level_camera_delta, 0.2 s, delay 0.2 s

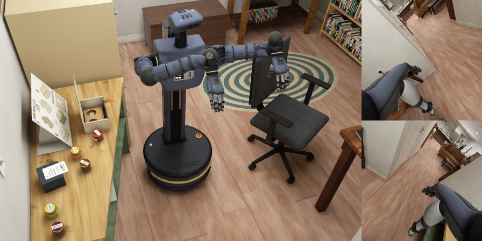R 190 1119 1297, 0 100 -1, 26 -1 -96, 96, tips 15 -12 123, 21 106 124, 4 106 125, -13 107 122, -28 104 102. L 502 1126 1462, 0 100 -1, -26 1 96, 96, tips 15 12 123, 21 -106 124, 4 -106 125, -13 -107 122, -28 -104 102. Base. Camera 1513, 1 69 72, 100 -1 0

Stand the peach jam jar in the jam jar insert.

R502503495501500500500 L501503496501500500500 B592500500
